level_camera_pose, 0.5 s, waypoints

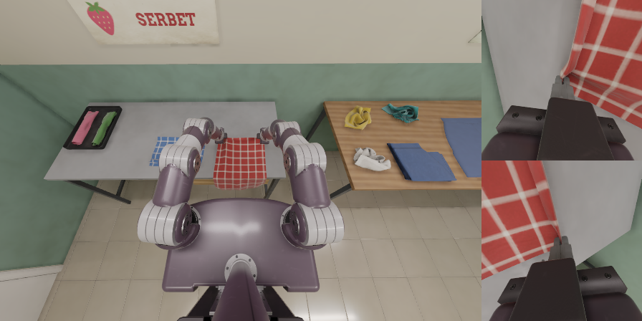R 141 876 633, -4 86 50, 2 -50 86, 3. L -123 876 635, 6 86 50, 1 50 -86, 2. Base. Head 0 62. Camera 1728, 0 88 47, 100 0 0
R535719408496586550502450586003 L469719409506586550501550414002 B500500500 E500500

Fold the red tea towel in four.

R535719408496586551502450586005 L469719409506586550501551414000 B626499499
